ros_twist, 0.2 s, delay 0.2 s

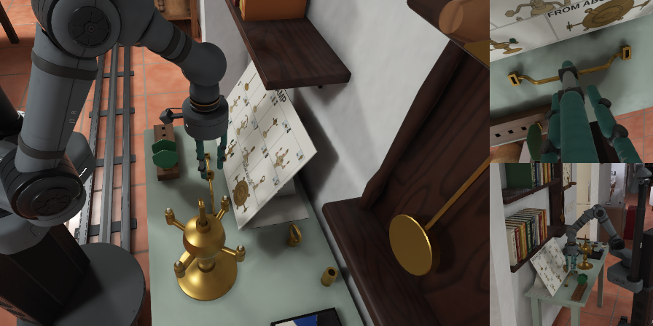R 420 246 90, 0 1 -100, 82 -58 0, 44. Base. Camera 617 -273 726, -13 65 -75, 97 25 5

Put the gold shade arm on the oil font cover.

twist: {linear: {x: 0.004, y: 0.002, z: -0.068}, angular: {x: 0.00, y: 0.00, z: 0.00}}
gripper: {position: 0.044}
cmd_vel: {linear: {x: 0.000, y: 0.000}, angular: {z: 0.00}}
